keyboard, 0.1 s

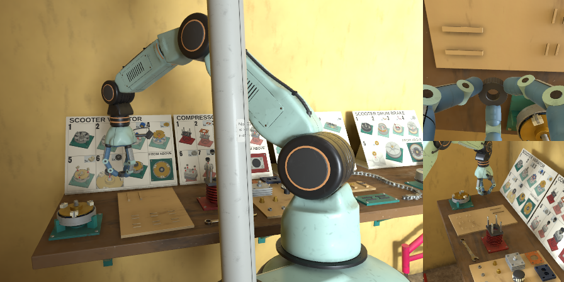R -281 289 920, 0 100 2, -17 2 -99, 26, tips 0 -22 146, 18 10 146, -18 10 146. Base. Camera 411, 0 20 98, 100 -1 0

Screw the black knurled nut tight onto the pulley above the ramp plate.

> a10 r4 s15 q7 x15
